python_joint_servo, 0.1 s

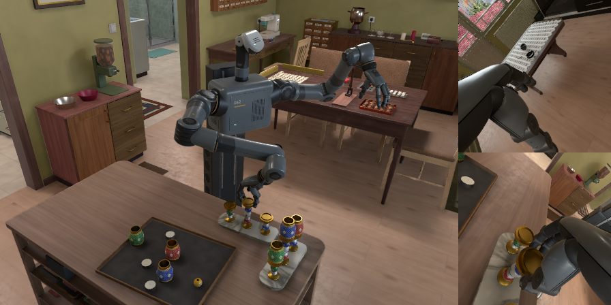R joints 75 58 -80 102 112 -106 -137, 468 -204 145, 0 0 -100, -95 -30 0, 46, tips 16 14 123, 26 78 125, 6 77 124, -13 41 65. L joints 0 76 47 120 85 -104 20, 422 463 449, 0 0 -100, -100 0 0, 96, tips 17 13 122, 29 -106 123, 6 -107 125, -18 -107 121. Torso joints 680. Camera 1442 -857 1020, -76 43 -49, 49 87 2
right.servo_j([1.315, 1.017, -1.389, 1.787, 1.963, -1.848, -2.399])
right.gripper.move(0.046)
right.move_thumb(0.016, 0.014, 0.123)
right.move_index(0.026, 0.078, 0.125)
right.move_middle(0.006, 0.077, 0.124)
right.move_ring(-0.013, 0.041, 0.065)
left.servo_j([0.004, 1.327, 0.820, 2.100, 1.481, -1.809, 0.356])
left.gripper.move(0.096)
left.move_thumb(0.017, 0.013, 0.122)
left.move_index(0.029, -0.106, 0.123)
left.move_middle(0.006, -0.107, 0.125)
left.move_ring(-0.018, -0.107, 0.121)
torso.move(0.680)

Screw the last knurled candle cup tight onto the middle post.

right.servo_j([1.308, 1.011, -1.391, 1.774, 1.963, -1.837, -2.388])
right.gripper.move(0.031)
right.move_thumb(0.021, 0.054, 0.112)
right.move_index(0.024, 0.056, 0.120)
right.move_middle(0.006, 0.057, 0.118)
right.move_ring(-0.013, 0.041, 0.062)
left.servo_j([0.006, 1.331, 0.814, 2.097, 1.482, -1.806, 0.356])
